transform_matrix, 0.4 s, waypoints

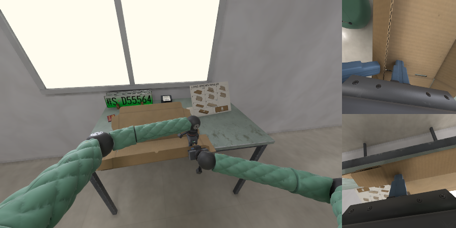R 668 -230 903, 82 4 -58, -4 100 0, 0. L 721 -230 875, 1 0 -100, 100 1 1, 0. Base. Camera 147 -17 1538, 83 -11 -55, -14 -99 0
right matrix: -0.576 -0.044 0.817 0.668 -0.025 0.999 0.036 -0.230 -0.817 0.000 -0.576 0.903; gripper: 0.000
left matrix: -0.008 1.000 0.006 0.721 1.000 0.008 -0.003 -0.230 -0.003 0.006 -1.000 0.875; gripper: 0.000
base: 0.000 0.000 0.000

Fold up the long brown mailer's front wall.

right matrix: -0.575 -0.044 0.817 0.624 -0.024 0.999 0.037 -0.233 -0.818 0.002 -0.576 0.910
left matrix: -0.006 1.000 -0.001 0.718 1.000 0.006 -0.001 -0.229 -0.001 -0.001 -1.000 0.863
